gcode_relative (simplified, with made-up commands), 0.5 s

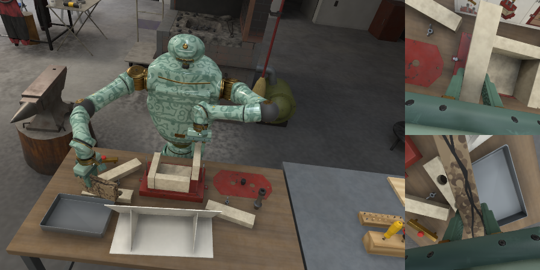R 596 -317 188, 0 1 -100, 97 -26 0, 32. L 378 105 205, 35 1 -94, 1 -100 0, 32. Base. Camera 1342 89 1108, -78 2 -63, -6 99 10

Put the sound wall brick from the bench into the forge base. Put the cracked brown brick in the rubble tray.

T1 G91 G1 X35.3 Y-69.7 Z-54.1 A-0.4 B0.3 C12.4 S21.5
T2 G91 G1 X-0.9 Y0.1 Z-46.6 A0.0 B0.0 C0.0 S0.0
